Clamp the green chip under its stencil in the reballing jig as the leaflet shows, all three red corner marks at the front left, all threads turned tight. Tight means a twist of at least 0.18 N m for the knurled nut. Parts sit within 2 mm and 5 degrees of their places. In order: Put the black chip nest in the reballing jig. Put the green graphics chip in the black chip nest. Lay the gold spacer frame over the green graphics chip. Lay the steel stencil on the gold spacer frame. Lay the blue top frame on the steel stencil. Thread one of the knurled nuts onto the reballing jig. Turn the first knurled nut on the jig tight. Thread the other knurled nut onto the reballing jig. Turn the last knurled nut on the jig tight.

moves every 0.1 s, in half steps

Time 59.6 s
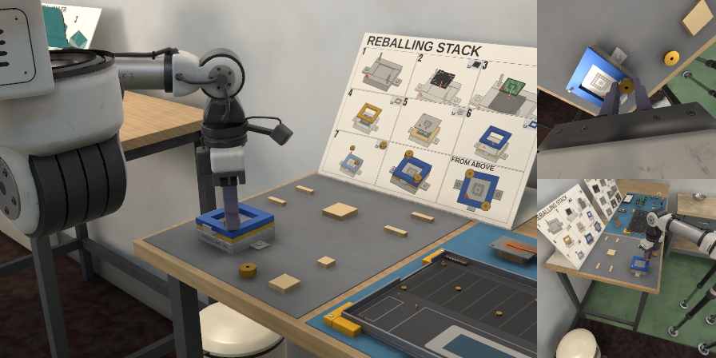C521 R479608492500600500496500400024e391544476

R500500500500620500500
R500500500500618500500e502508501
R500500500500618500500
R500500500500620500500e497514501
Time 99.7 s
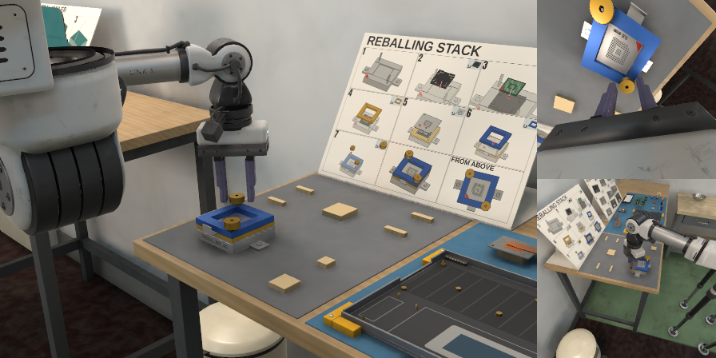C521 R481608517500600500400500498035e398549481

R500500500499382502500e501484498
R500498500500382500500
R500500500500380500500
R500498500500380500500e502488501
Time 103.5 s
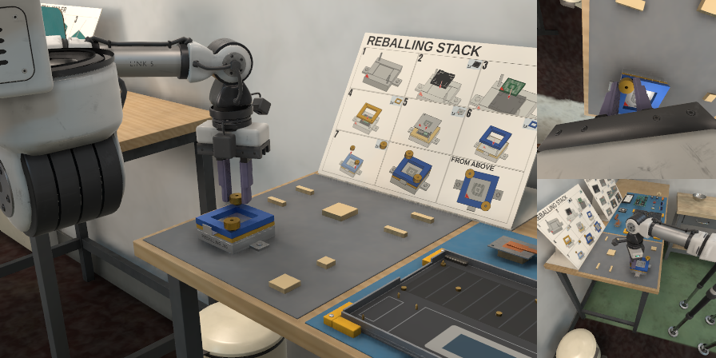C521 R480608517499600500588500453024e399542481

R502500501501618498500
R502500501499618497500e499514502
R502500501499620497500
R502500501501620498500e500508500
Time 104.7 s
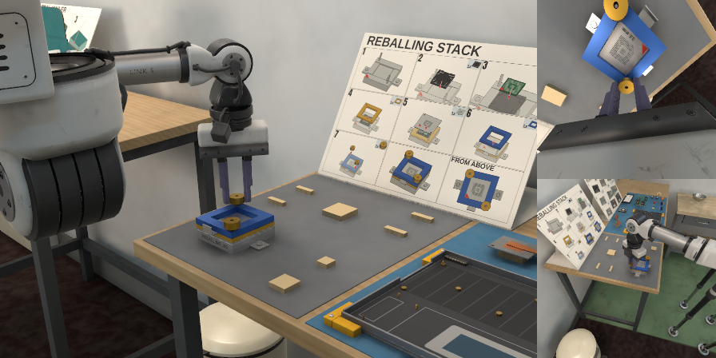C521 R480608517500600500400500504024e398549481

R503500499498620499500
R503500499499620497500e500506500
R503500499499610497510
R502500501499570497500
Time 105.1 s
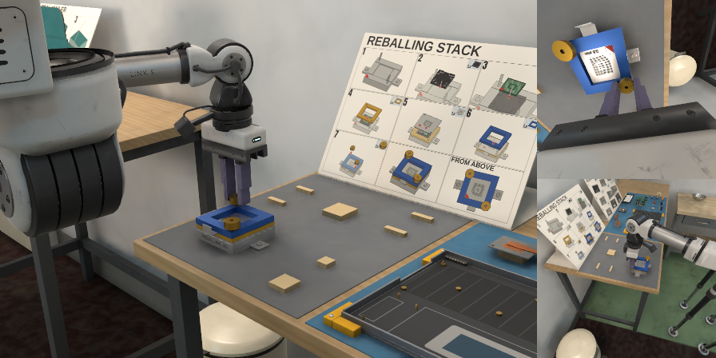C521 R480608517499600500439499579024e398550482

hold
hold
hold
R501502498500500500500
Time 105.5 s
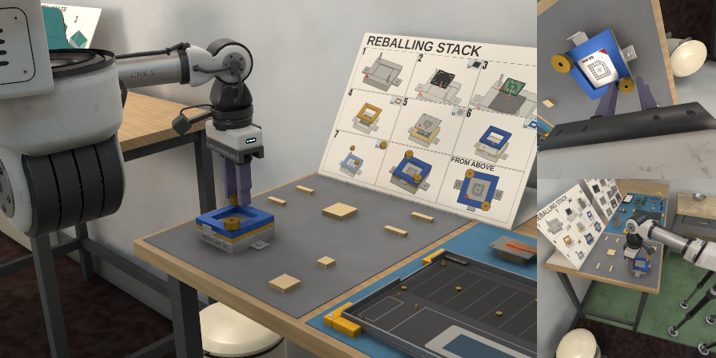C521 R481608517500600500448500585034e398551482

R498500499500492500500
R498500499500450500500e502494501
R500500500500404500500e501488498
R500500500500386500500
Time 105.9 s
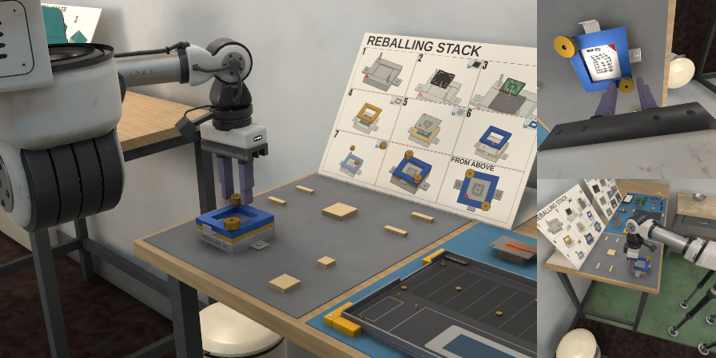C521 R481608517500600500421500561034e398550481

R500500500499382502500e504498502
R500498500499380502500e502488501
R500502500500380500500
R500500500502382501500e500494500
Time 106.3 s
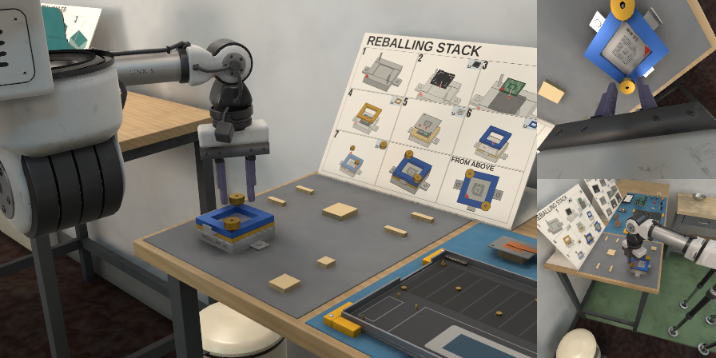C521 R481608517500600500403500476034e398549481

R500500500500382500500e501486498
R500500500500382500500
R498500499499380502500
R500498500499380502500e500486500
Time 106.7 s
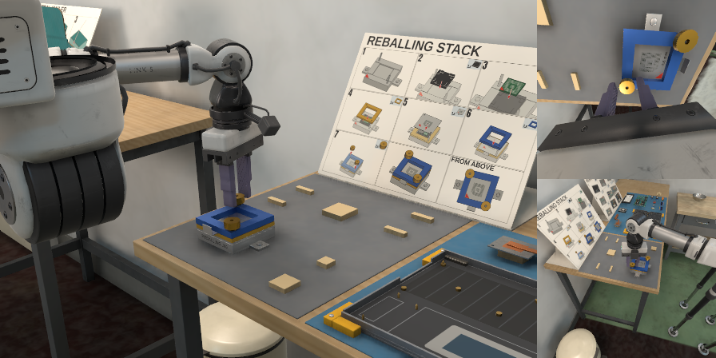C521 R481608517500600500458500409034e398547481

R500500500500382500500
R500500500500382500500e504490502
R500502500500382500500
R500500500499380502500e503482499
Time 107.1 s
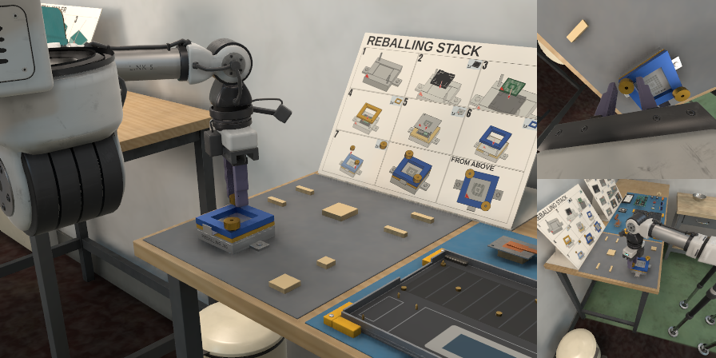C521 R481608517500600500545500411034e398545481

R500500500499380502500
R500498500500382500500e503486499
R500500500500382500500
R499500502500380500500e503484499
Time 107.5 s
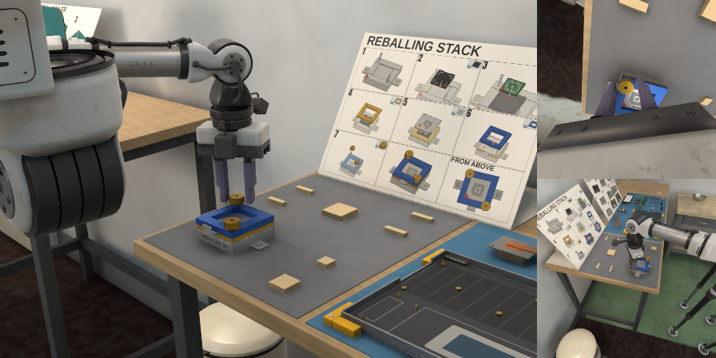C521 R481608517500600500598500480034e398542481

R500500500500380500500
R500500500500382500500e503480497
R500500500499382502500
R500498500499382502500
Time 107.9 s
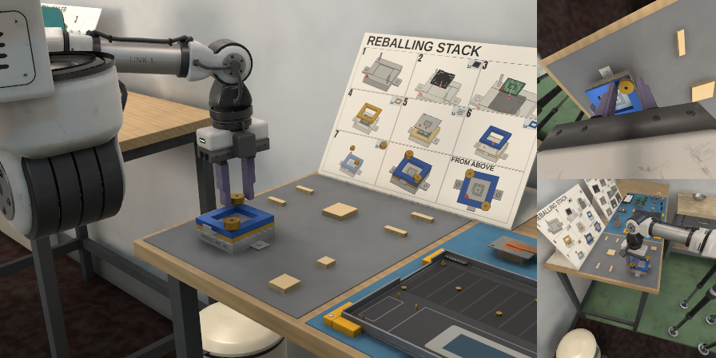C521 R481608517500600500577500564034e399538481

R500500500500382500500e503484499
R500500500502380501500
R498500499500388500466e503480497
R500500500500432500500
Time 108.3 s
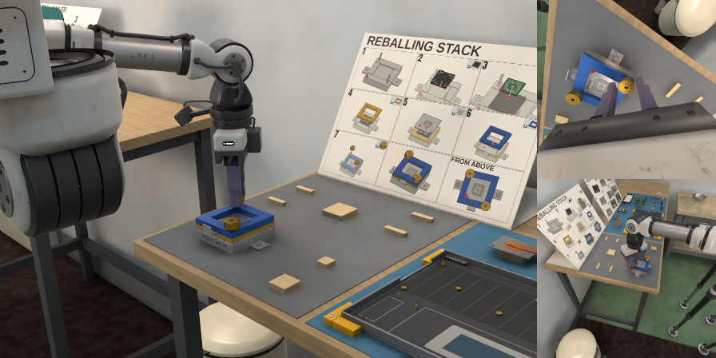C521 R481608517500600500500500600034e400534480

R500500500500476500500
hold
hold
hold
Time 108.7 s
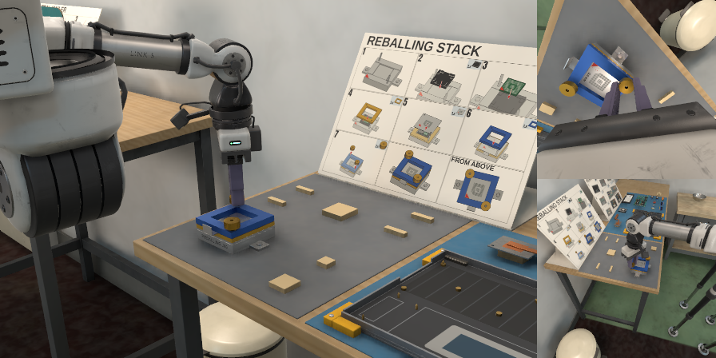C521 R481608517500600500489500599024e400533480

R500500500500550500500
R500500500500600500500e497518503
R500500500500618500500
R500500500501618498500e497516501
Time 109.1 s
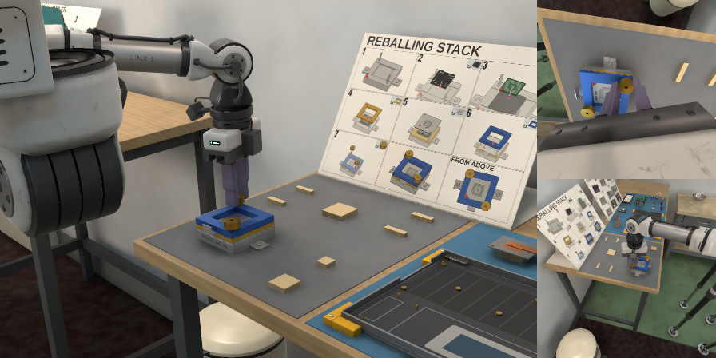C521 R481608517500600500556500583024e399537481

R500500500499618497500
R502500501500620500500e497514501
R502500501500620500500
R502500501500618500500e497514501
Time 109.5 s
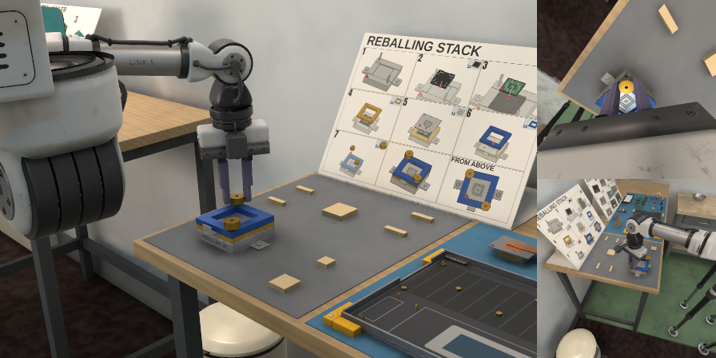C521 R481608517500600500600500508024e399540481

R502500501501618498500
R502500501499620497500e497512501
R502500501498620499500
R502500501501620498500e499516502
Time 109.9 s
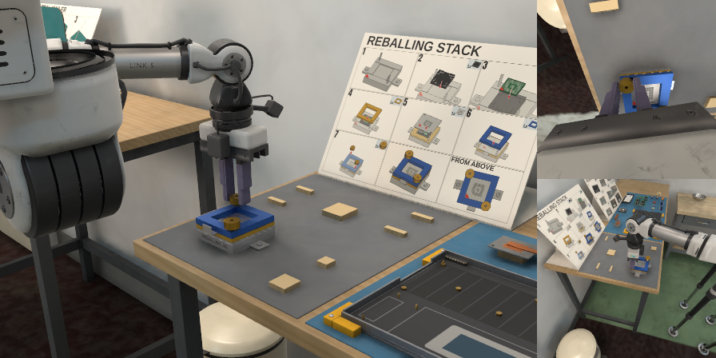C521 R480608517499600500568500427024e398543481

R502500501501618498500
R502500501499618497500e500508500
R502500501498620499500
R502500501500620500500e501512503
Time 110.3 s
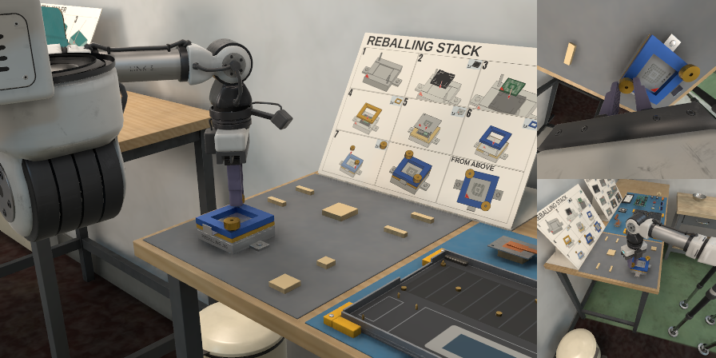C521 R480608517499600500485500401024e398546481

R502500501499618497500
R502500501499618497500e498506499
R502500501500620500500
R503500499500620500500e498506499
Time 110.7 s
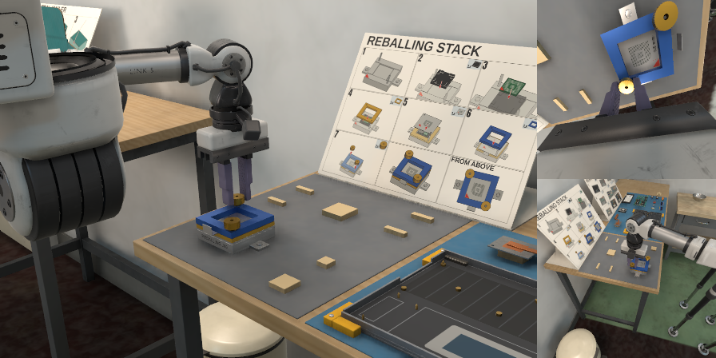C521 R480608517500600500413500450024e398548481

R503500499501618498500
R503500499499618497500e499508502
R502500501499620497500
R502500501499620497500e498504499
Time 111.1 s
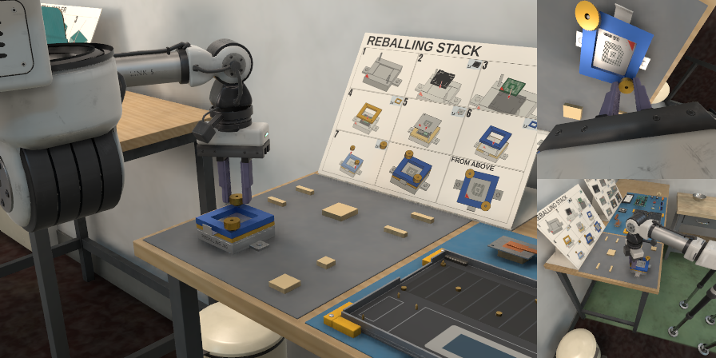C521 R480608517500600500407500537024e398549482

R503500499501618498500
R503500499501610498510
R502500501498570499500
R502500501498526499500e498496499
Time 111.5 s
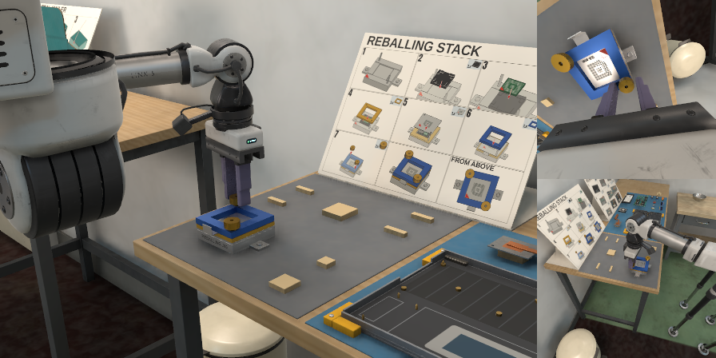C521 R481608517500600500448500585034e398551482

hold
R498500499500492500500
R500500500500454500500
R500500500500412500500e500500500
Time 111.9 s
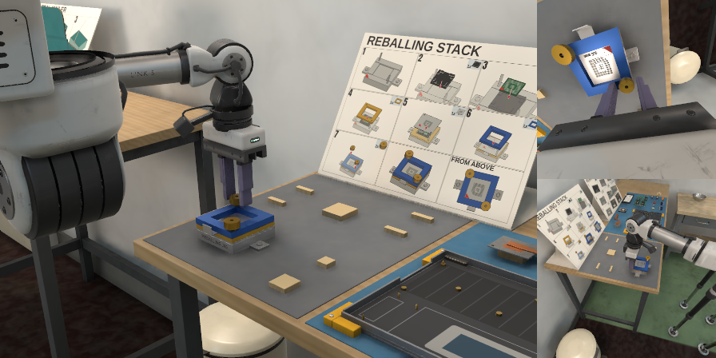C521 R481608517500600500430500571034e398551482

R500500500500394500500
R500500500502392501500e500492500
R500500500502392501500
R500500500500392500500e501490498
